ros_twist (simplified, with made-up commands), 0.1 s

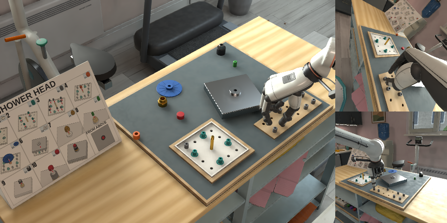R 450 -41 933, 0 0 -100, 71 70 0, 7, tips 21 46 177, 22 87 179, 9 62 105, -14 57 94, -30 56 85. Base. Camera -118 938 2008, 54 -48 -69, -67 -74 0

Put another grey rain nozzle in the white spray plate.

twist: {linear: {x: 0.002, y: 0.000, z: -0.053}, angular: {x: 0.00, y: 0.00, z: 0.00}}
gripper: {position: 0.007}
thumb: {thumb_x: 0.000, thumb_y: 0.000, thumb_z: 0.000}
index: {index_x: 0.000, index_y: 0.000, index_z: 0.000}
middle: {middle_x: 0.000, middle_y: 0.000, middle_z: 0.000}
ring: {ring_x: 0.000, ring_y: 0.000, ring_z: 0.000}
little: {little_x: 0.000, little_y: 0.000, little_z: 0.000}
cmd_vel: {linear: {x: 0.000, y: 0.000}, angular: {z: 0.00}}
